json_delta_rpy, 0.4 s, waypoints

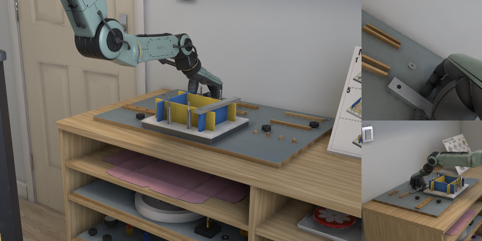R 700 125 14, 0 0 -100, 100 -5 0, 14, tips 23 33 129, 23 79 131, 8 52 89, -13 48 79. Base. Camera -442 -1012 495, 64 70 -31, 74 -68 0

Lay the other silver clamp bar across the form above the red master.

{"arm": {"position": {"x": 0.1, "y": -0.4, "z": 0.0}, "rotation": {"roll": -0.4, "pitch": -0.1, "yaw": -0.6}, "grip": 0.05, "thumb": {"thumb_x": -1.0, "thumb_y": 5.0, "thumb_z": 0.0}, "index": {"index_x": 0.0, "index_y": -5.1, "index_z": -0.1}, "middle": {"middle_x": 0.0, "middle_y": 0.0, "middle_z": -0.1}, "ring": {"ring_x": 0.0, "ring_y": 0.1, "ring_z": 0.7}}, "base": {"forward": 0.1, "left": 0.0, "turn_left": 0.0}}
